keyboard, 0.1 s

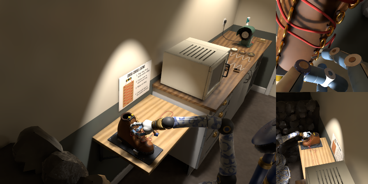R 26 1063 1188, -79 53 31, -46 -18 -87, 26, tips 0 28 102, 6 4 146, -23 13 147. Base. Camera 2038, 3 54 84, 100 -5 0

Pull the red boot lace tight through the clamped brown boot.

> d1 s1
